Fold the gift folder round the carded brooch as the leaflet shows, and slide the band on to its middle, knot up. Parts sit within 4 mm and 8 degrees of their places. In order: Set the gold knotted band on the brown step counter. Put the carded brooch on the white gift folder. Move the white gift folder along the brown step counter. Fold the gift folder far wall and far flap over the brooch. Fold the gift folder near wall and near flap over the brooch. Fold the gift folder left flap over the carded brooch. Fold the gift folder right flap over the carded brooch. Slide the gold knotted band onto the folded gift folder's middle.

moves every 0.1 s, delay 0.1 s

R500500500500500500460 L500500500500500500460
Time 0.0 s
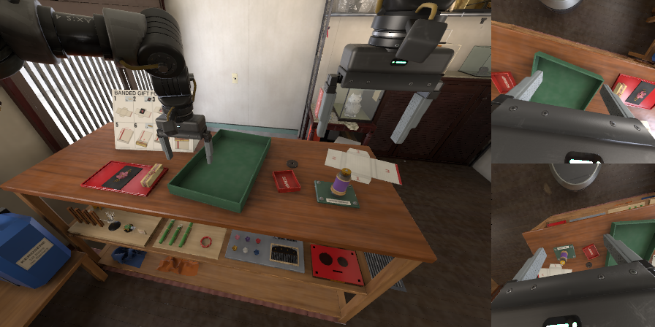C538 R547544320500600500402500517110e571469250 L461585359500600500402500518110e413505320

R502508499498507500460e509503507 L490503506501500500460
R505520497496519501460e524509520 L475507516501500500460
R507530496494528502460e539516530 L463510524502500500460
R508534497494530503468e546522534 L459512527502500500462
R509535496494530504500e551528535 L458512527502500500500
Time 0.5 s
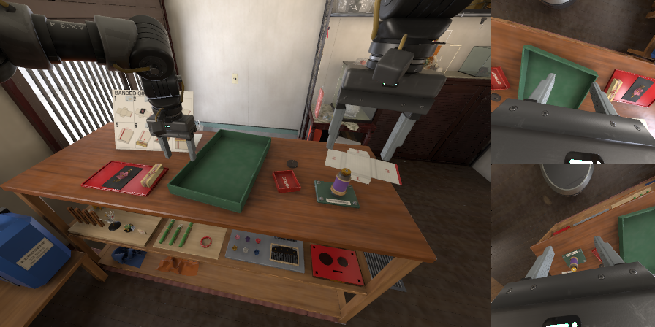C538 R549553319497600495410500543070e579472257 L450587365500600502402500518060e408507320

R510535494494531504500e550531531 L458512527502499499500
R510535493494531505500 L458511527503499500500
R509535494495530505500 L457512527503500500500
R508534495496530506500 L457511527503500500500
R508534495497531506500 L457512526
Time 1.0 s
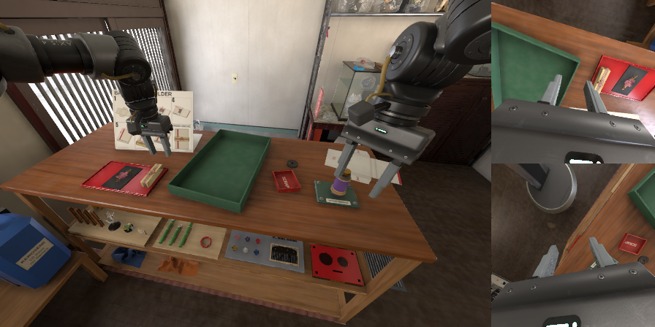C538 R554570317485598490444500583060e603487270 L429593379501600505401500517044e400513321

R509534495497531507500 L458513527503499500500
R510534495498530507500 L460514527503500500500
R509535495499530507500e536529496 L462520526503500500500
R509535494499531507500e533528493 L466528524503500500500e497531513
R508534495500531507500 L474536521e496536512
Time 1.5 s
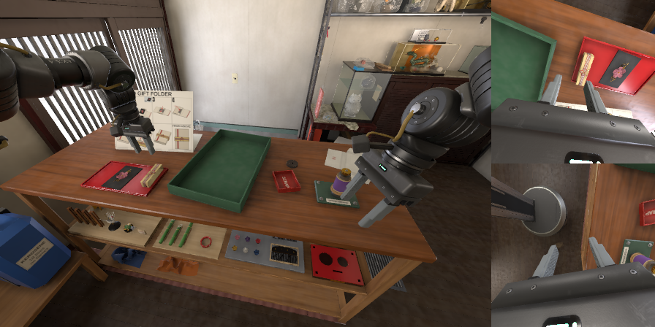C538 R558588314470595498494500600060e622502272 L409602393502600509401500517044e398522324

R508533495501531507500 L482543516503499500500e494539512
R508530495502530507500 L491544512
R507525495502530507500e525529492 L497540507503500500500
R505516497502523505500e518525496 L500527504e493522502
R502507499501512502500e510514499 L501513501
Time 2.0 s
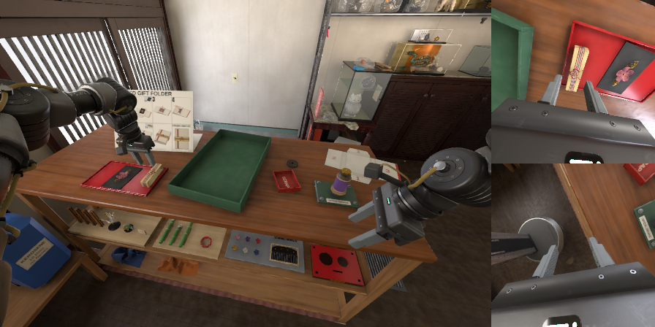C538 R562603312463591518545501589060e636516268 L402622399502599513401500517044e396538329

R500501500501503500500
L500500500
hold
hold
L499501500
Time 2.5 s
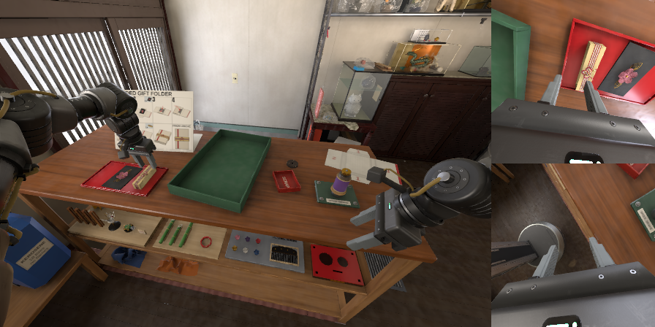C538 R562604312464591521550500586060e639520267 L402623399502599513401500517044e395542330

R500500500 L489510499500499500500
L480519498
L478524498
L484522499
L491518499
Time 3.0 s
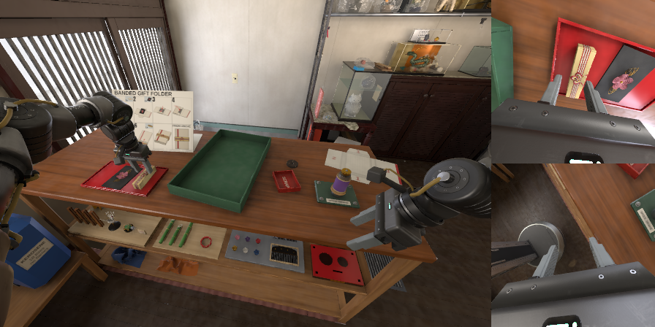C538 R562604312464591521550500586060e639520267 L396631399502599513401500516044e393546329

L497512500501500500500
L500507500
hold
hold
hold
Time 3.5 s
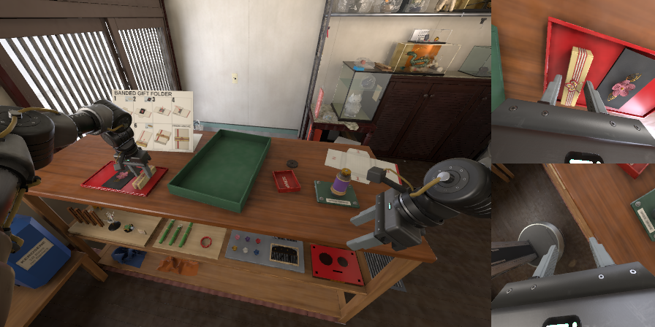C538 R562604312464591521550500586060e639520267 L394635399502599514401500516044e391549329

L500499500500500500497
hold
hold
L500500500500500500497
hold
L500500500500500500497
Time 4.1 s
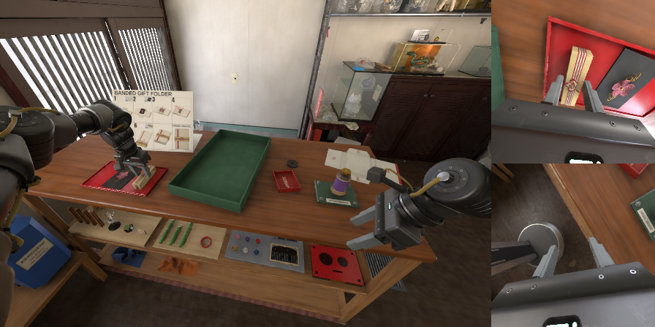C538 R562604312464591521550500586060e638520267 L394635399502599514401500516038e391549329

hold
L500500500500500500497
hold
L500500500500500500497
hold
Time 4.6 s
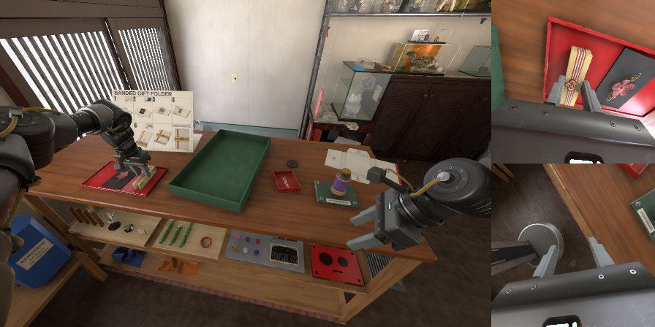C538 R562604312464591521550500586060e638520267 L394635399502599514401500516031e391549329

hold
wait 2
L500486499
L501470499
L504455499500504500500
L510450496500511500500
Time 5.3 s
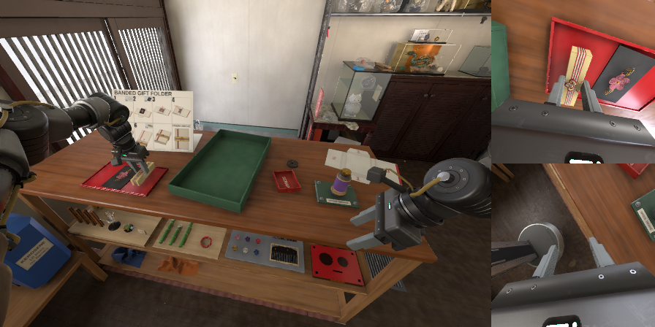C538 R562604312464591521550500586060e639520267 L394628399502599514401500516031e391546328

L524456492500528500500
L537469487499543500500
L548484483499553500500
L552494482500555500500
L554499481500555500500
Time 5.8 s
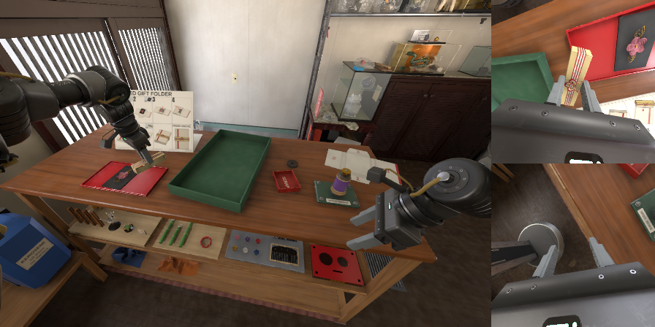C538 R562604312464591521550500586060e638520268 L410612393510599510429500571031e392534326

L555500481500555500500
L554500481500555500500
L554501481499554499500
L554501481499555499500
L554501481500555500500
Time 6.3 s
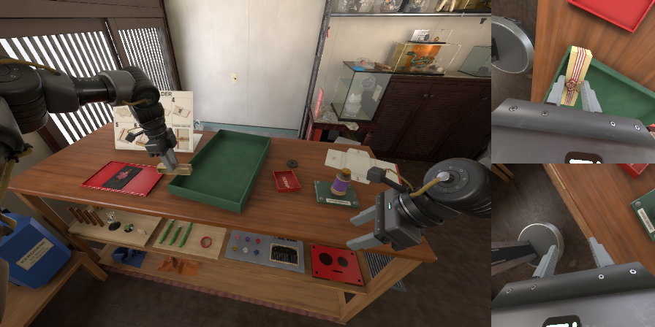C538 R562604312464591521550500586060e638520268 L437612384514599498517500599031e401529329

L554500481500555500500e539495511
L554500481500555500500
L554500481500555499500
L553500481500554500500
L553500481500554500500e552495503
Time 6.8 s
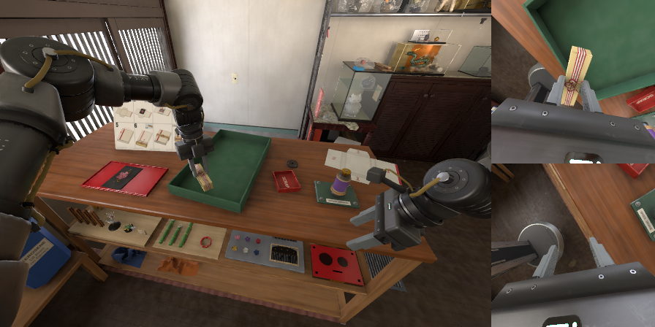C538 R562604312464591521550500586060e638520267 L464612374506599487590500543031e422525333

L554500481500555500500
L553501481500554500500
L553501481500554500500e555495493
L554501481500555500500e556497490
L553504482500554499500e554497487
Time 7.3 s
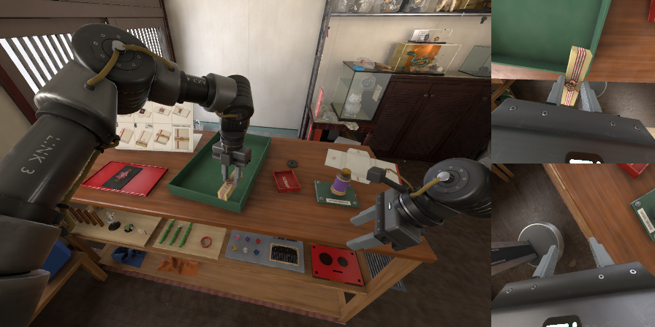C538 R562604312464591521550500586060e638520267 L491613364493599488587500451031e449521332

L552510482500555499500e551505488
L549517482500554500500e545515491
L545526484500554500500e540523494
L540530486500552500500e534527496
L532529489500539500500e526524496
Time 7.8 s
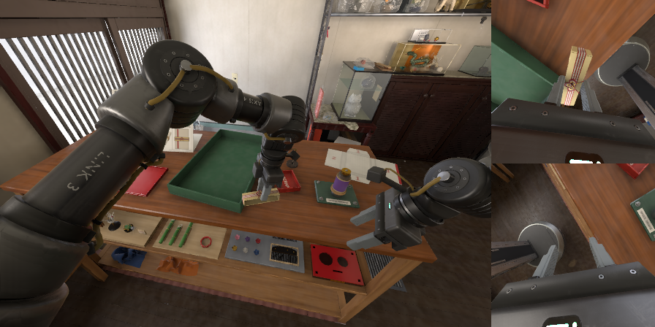C538 R562604312464591521550500586060e638520267 L516621356486599498511500401031e473526327

L523522492500523499500e519518497
L512512496500510499500e509511499
hold
hold
L499499500500500500500
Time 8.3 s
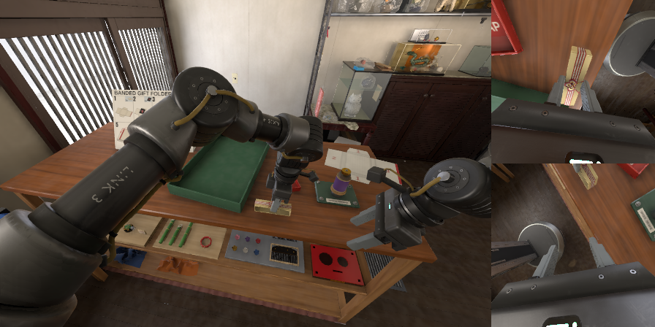C538 R562604312464591521550500586060e638520267 L524628353486599503481500402031e482534325

hold
L501505499
L502514499
L502520499
L501518499
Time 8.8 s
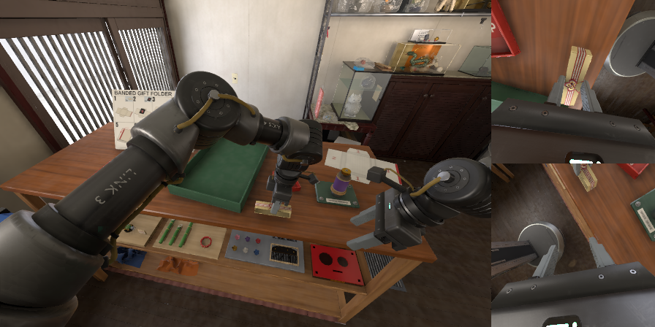C538 R562604312464591521550500586060e638520267 L524632352486599502481500402031e482536326

L501511499500500500513e500512503
L501505499
hold
hold
hold
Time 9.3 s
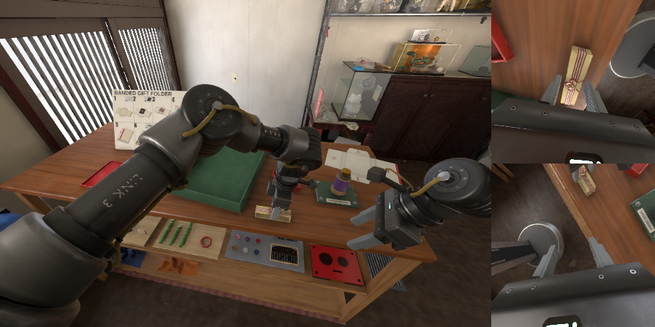C538 R562604312464591521550500586060e638520267 L525636352486599502481500402044e483540327

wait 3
L499488500
L498476499
L494466497500498500500
L487463494500493500540
L477467491500482498540
